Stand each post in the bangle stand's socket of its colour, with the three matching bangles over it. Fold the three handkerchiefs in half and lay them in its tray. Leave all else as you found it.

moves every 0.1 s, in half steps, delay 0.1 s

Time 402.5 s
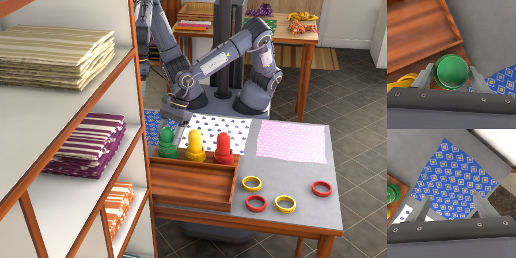C533 R441692611487599493453500588084e449620692 L472715557468587462424500565067e557631607

hold
hold
hold
hold
hold
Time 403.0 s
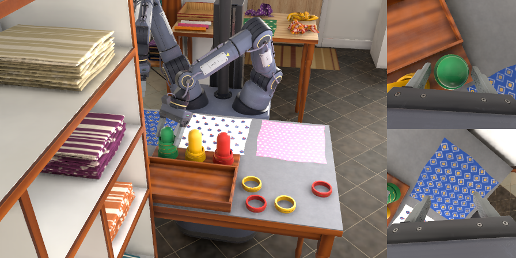C533 R441692611487599493453500588084e449620692 L472715557468587462424500565084e557631607

hold
hold
L509480508
L514462515
L520444522
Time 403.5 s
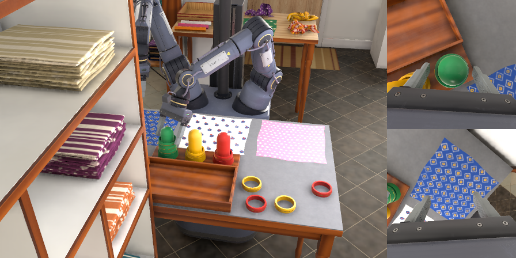C533 R441692611487599493453500588084e449620692 L473711558468587462424500564084e559629608

L524436524
L536430523500496500500
L550430519500492500500
L569450504500486500500
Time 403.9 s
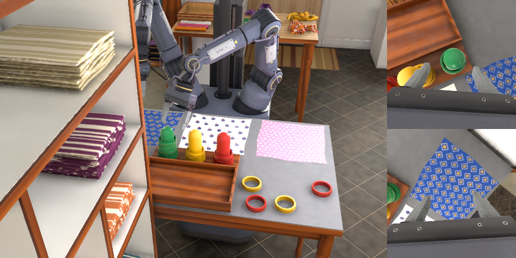C533 R441692611487599493453500588084e449620692 L480697563469587461422500562084e568623615

L586478486500482500500
L593494476502478499500
L596496473500476500500
L594498475500476500500
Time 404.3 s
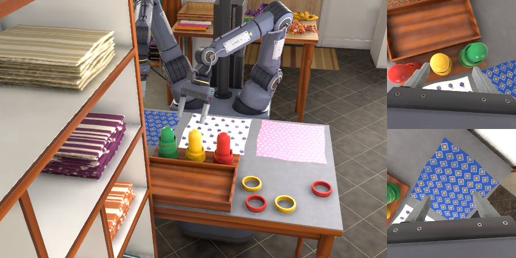C533 R441692611487599493453500588084e449620692 L496694559474587457414500552084e576621619

L597498475500476500500
L594498475500476500500
L594498475500476500500
L593496476500476500500
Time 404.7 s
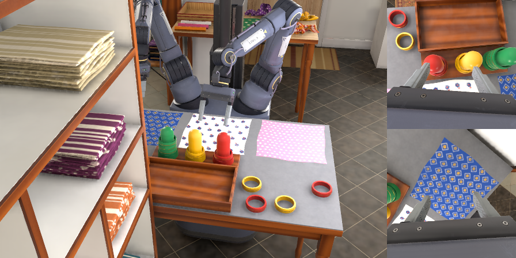C533 R441692611487599493453500588084e449620692 L517694554482587453407500536084e586619625

L594496475500476500500
L594498475502476499500
L596498476502476499500
L596498476499476498500
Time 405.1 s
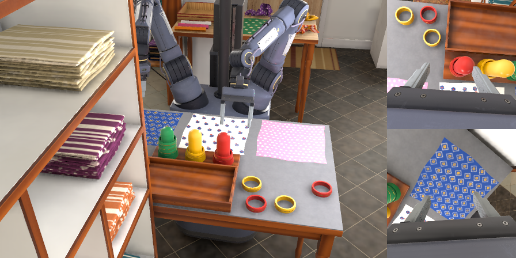C533 R441692611487599493453500588084e449620692 L536694548490587452402500519084e593618629

L593498476499476498500
L592502474500478500500
L592506472500480500500
L588512470500486500500
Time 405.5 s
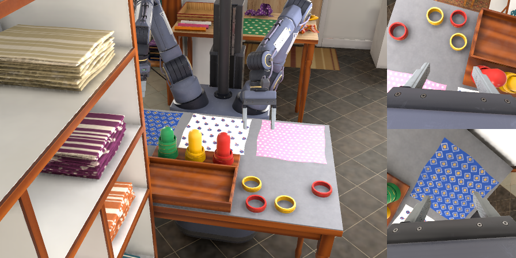C533 R441692611487599493453500588084e449620692 L556694542498587451400500503084e597618633

L585518466500488500500
L585526462
L581532460499496498500
L575532459
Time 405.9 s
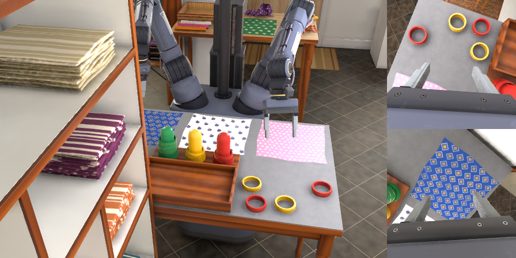C533 R441692611487599493453500588084e449620692 L574699534502587451400500496084e599619631

L575534459
L576536458
L573536461e521522461
L571534460
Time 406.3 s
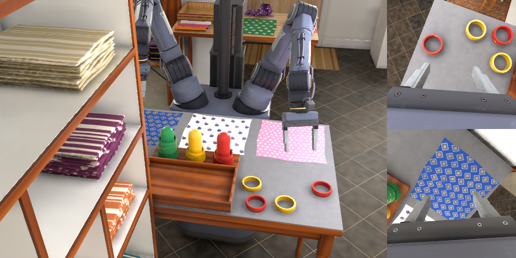C533 R441692611487599493453500588084e449620692 L592708524503587451400500495084e602623622

L566530464
L552526469498500501500
L541520478
L524510489
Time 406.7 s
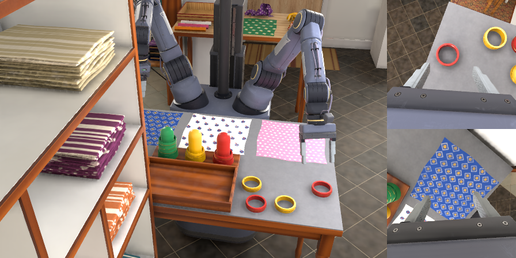C533 R441692611487599493453500588084e449620692 L602714517502587450400500495084e605627617

hold
hold
hold
L501498502
hold
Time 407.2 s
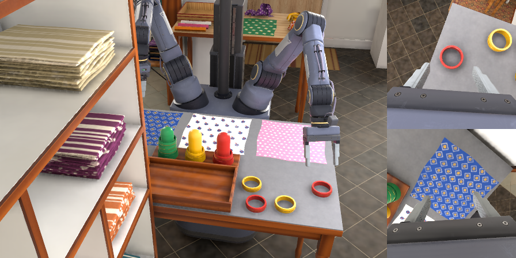C533 R441692611487599493453500588084e449620692 L605714516502587450400500495084e606628615

L500504497
L499514493
L501526484
L501536482
L501542479
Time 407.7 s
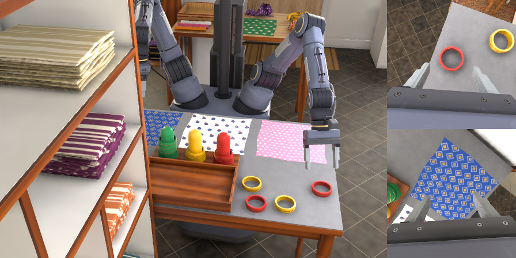C533 R441692611487599493453500588084e449620692 L605717514502587450400500495084e606630613

L500544474
L500542474
L501540479
L502530483
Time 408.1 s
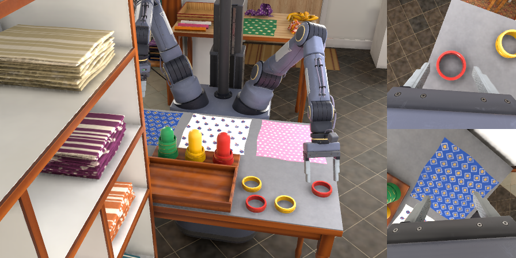C533 R441692611487599493453500588084e449620692 L605727509502587450400500495084e606635605

R500500503 L500524487
L499512493
L499504498
hold
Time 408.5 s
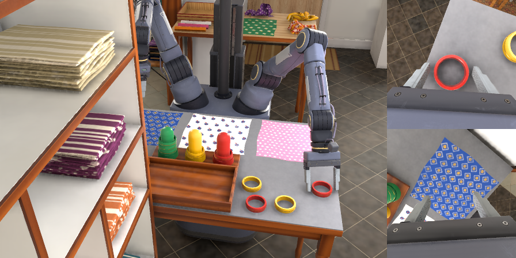C533 R441692611487599493453500588084e449620692 L605733506502587450400500495084e606639601

hold
hold
hold
L497498502
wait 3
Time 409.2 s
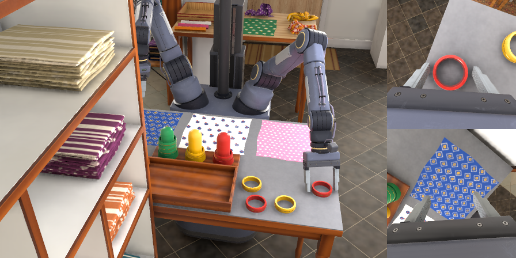C533 R441692611487599493453500588084e449620692 L604733506502587450400500495084e605639600

L501498502500500500460
L500498503500500500460
L500498503500500500460
hold
L500498500500500500460
L500498500500500500490
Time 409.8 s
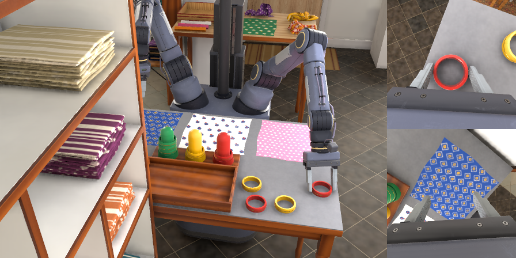C533 R441692611487599493453500588084e449620692 L604732506502587450400500495067e605638600

L500498503500500500490
L500498503500500500490
hold
hold
